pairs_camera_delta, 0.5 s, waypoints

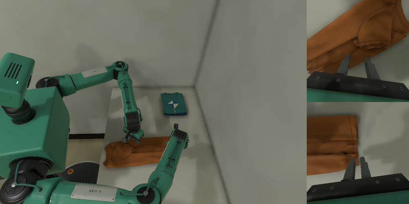R 127 285 1043, 0 53 85, 98 -17 11, 14. L -112 229 1047, -3 67 74, -83 -42 35, 38. Base. Camera 1018, 4 -68 -73

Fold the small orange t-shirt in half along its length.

R: position x=-6 y=+6 z=-18 rotation rx=-4.5 ry=-0.6 rz=+5.0 | L: position x=+0 y=+0 z=+1 | base forward=+0 left=+0 turn_left=+0.0
